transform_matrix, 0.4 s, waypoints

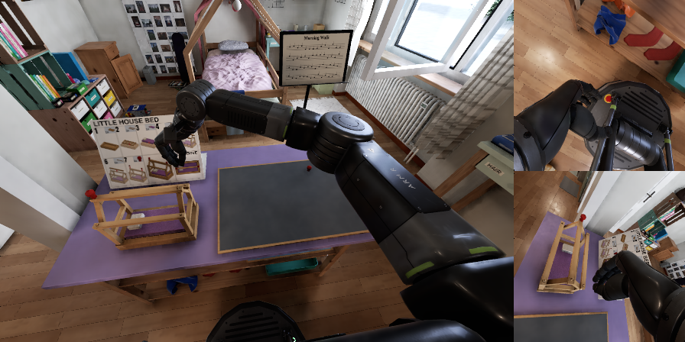R 501 164 1054, -1 -1 -100, 35 94 -1, 0, tips 14 40 124, 21 54 125, 4 54 126, -12 74 121, -28 75 109. L 69 259 510, -6 -76 -65, -42 -57 71, 60, tips 15 -9 124, 21 -84 126, 4 -84 125, -12 -85 122, -28 -87 109. Base. Head -8 46. Camera 74 -9 1438, 68 -10 -73, -14 -99 0
right matrix: -0.935 0.354 -0.006 0.501 0.354 0.935 -0.006 0.164 0.004 -0.008 -1.000 1.054; gripper: 0.000; thumb: 0.014 0.040 0.124; index: 0.021 0.054 0.125; middle: 0.004 0.054 0.126; ring: -0.012 0.074 0.121; little: -0.028 0.075 0.109
left matrix: 0.903 -0.424 -0.064 0.069 -0.319 -0.566 -0.760 0.259 0.286 0.707 -0.646 0.510; gripper: 0.060; thumb: 0.015 -0.009 0.124; index: 0.021 -0.084 0.126; middle: 0.004 -0.084 0.125; ring: -0.012 -0.085 0.122; little: -0.028 -0.087 0.109
base: 0.000 0.000 0.000
head: -0.139 0.802

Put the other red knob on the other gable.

right matrix: -0.842 0.527 0.113 0.547 0.519 0.849 -0.098 0.026 -0.148 -0.024 -0.989 1.025; thumb: 0.013 0.040 0.124; index: 0.021 0.053 0.124
left matrix: 0.903 -0.424 -0.064 0.069 -0.319 -0.565 -0.761 0.259 0.287 0.708 -0.646 0.510
